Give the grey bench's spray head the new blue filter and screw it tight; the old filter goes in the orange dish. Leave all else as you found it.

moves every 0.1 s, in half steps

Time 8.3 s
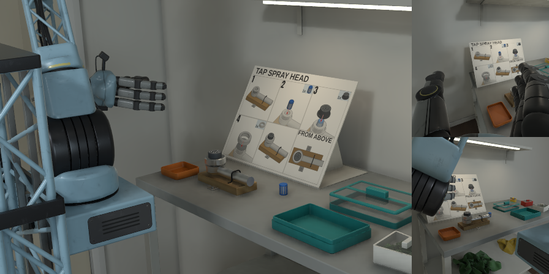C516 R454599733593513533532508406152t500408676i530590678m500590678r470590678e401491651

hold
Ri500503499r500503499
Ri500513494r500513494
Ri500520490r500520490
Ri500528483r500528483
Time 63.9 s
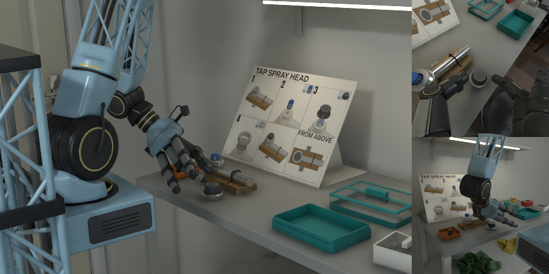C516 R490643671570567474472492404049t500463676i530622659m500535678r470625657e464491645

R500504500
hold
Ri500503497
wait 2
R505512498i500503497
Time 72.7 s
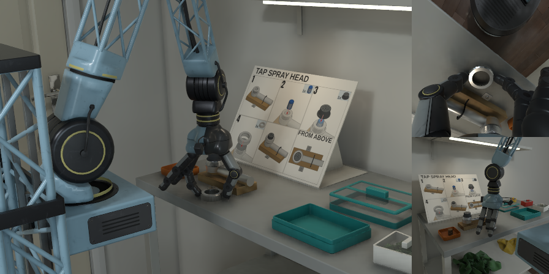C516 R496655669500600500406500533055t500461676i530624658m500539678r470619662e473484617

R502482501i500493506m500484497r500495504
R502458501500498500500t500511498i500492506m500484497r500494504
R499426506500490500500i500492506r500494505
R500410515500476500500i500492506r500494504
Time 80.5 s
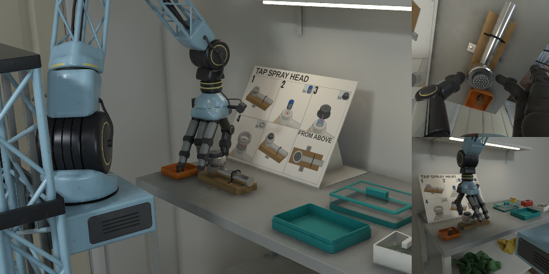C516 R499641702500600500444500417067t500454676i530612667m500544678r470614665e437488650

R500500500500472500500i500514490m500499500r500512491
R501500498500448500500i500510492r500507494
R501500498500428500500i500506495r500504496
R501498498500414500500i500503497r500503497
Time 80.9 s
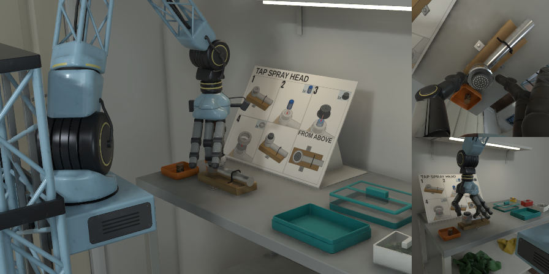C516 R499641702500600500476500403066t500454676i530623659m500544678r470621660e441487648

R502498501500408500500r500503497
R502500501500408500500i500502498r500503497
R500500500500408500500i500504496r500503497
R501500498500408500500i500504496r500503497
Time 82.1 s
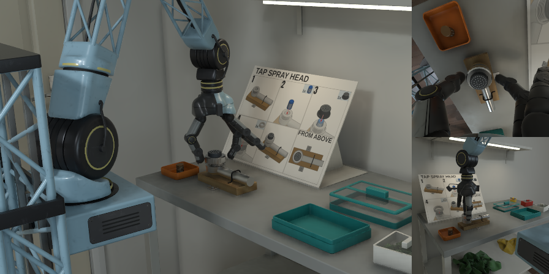C516 R499641703500600500593500538066t500454676i530621661m500544678r470625657e456485638

R500500500500408500500
R500500500500408500500i500503497
R498500499500408500500
R498500499500410500500
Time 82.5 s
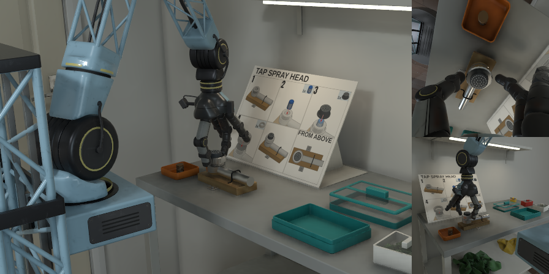C516 R499641703501600500546500589066t500454676i530619662m500544678r470625657e461485635

R500500500499410502500i500503497
R500500500499408502500
R500500500500408500500i500503497
R498500499500410500500i500507494
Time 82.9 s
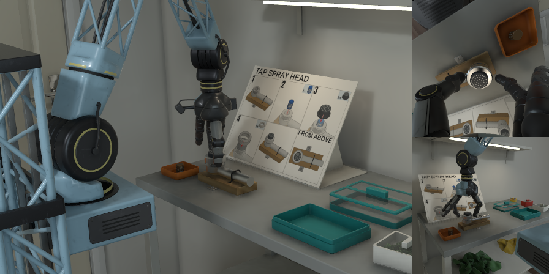C516 R498641703500600500477500597066t500454676i530617663m500544678r470625657e467486631

R498500499500410500500
R500502500500408500500i500508493
R498500499500408500500i500503497
R499500497500408500500
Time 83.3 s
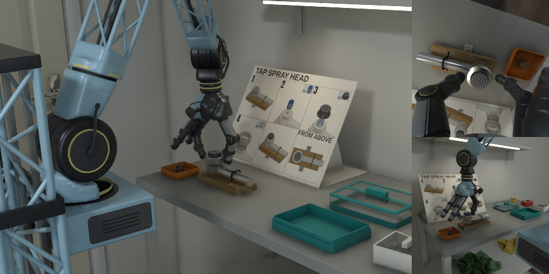C516 R498641703500600500420500559066t500454676i530625657m500544678r470625657e472487628

R499500497500406500500
R501500498500404500500
R500500500498404499500
R500502500498404499500
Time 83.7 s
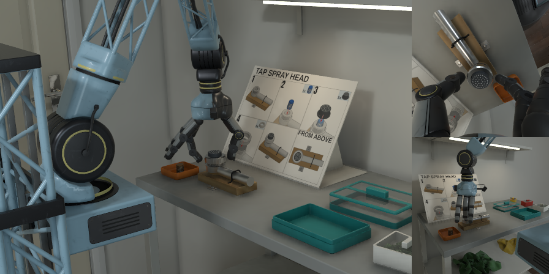C516 R498641703500600500400500499066t500454676i530625657m500544678r470625657e479488624

R501502498500406500500
R501500498499406502500
R499500497499404502500
R500500500500408500500t500502500m500498500
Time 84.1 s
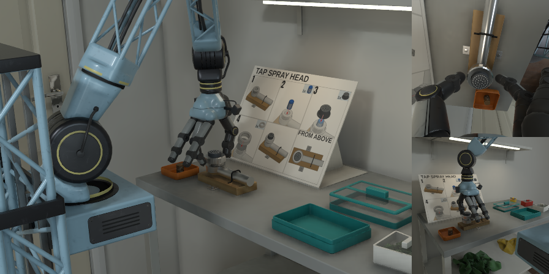C516 R498641702500600500426500432066t500454676i530625657m500544678r470625657e487492619

R501500498500424500500t500505500m500495500
R501500498500442500500m500495500
R500502500500466500500t500505500m500495500
R500500500500486500500t500506500m500495500
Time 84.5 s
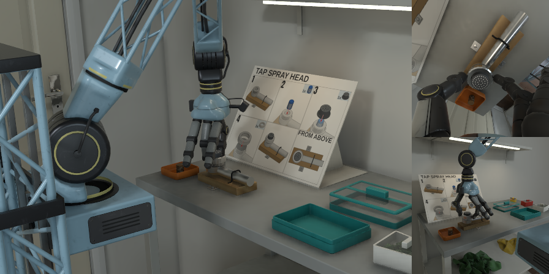C516 R498641702500600500465500406057t500458676i530625657m500539678r470625657e493494616

R500500500500496500500t500501500m500495500
R500500500500502500500t500502499m500497499
R500500500500520500500t500506498i500497503m500492498r500496503
R500500500500544500500t500510498i500493506m500486497r500493506
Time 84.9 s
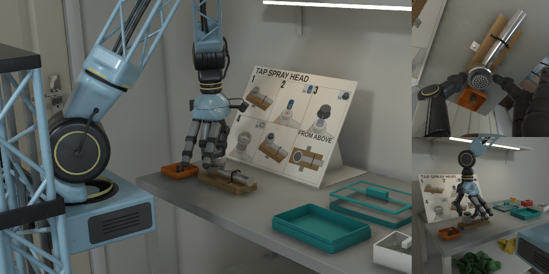C516 R498641702500600500456500410054t500460676i530624658m500537678r470623659e493494616

R497500501500570500500t500511498i500493506m500485497r500493506
R497498501500588500500i500492506m500484497r500492506
R497498501500596500500t500511498i500492506r500492506
R499498502503596499500i500492506r500492506
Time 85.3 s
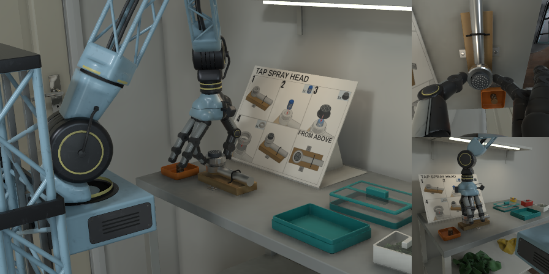C516 R498641702500600500410500457053t500460676i530614666m500536678r470613666e485491621

R499498502501594498500i500492505r500492505
R499498502500594500500i500492505r500492505
R499500502500594500500i500492505r500492505
R499498502500594500500i500492505r500492505
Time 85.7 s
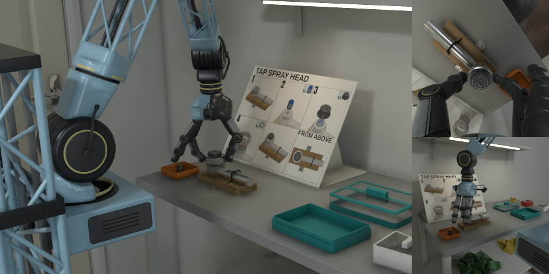C516 R498641702500600500402500519053t500460676i530605671m500536678r470605671e478488625

R499498502500594500500i500493504r500492504
R501500503501594498500
R501500503501594498500
R501498503500594500500r500497501
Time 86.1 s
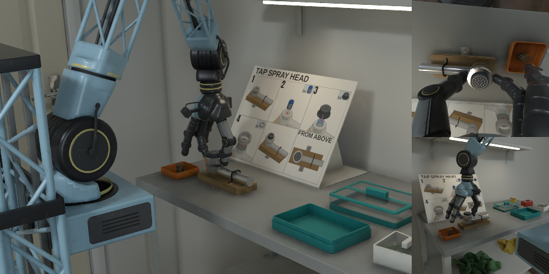C516 R498642703500600500446500584053t500460676i530599675m500536678r470597675e471487629

R501498503500594500500
R502500501500592500500
R502500501500592500500
R502498501500594500500
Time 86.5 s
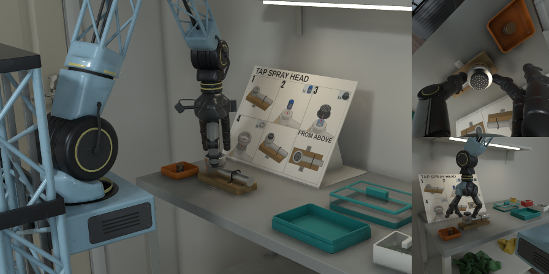C516 R498642703499600500514500599053t500460676i530599675m500536678r470595676e466486633

R502498501501594498500
R502500501501594498500
R502500501500594500500
R502500501500594500500
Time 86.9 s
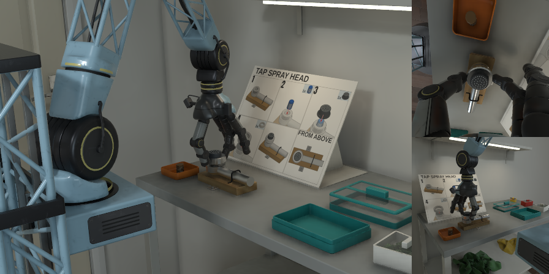C516 R499642703500600500570500571053t500459676i530599675m500536678r470595676e460486636

R500500500500594500500
R501500498500594500500
R501500498500594500500
R501500498500594500500
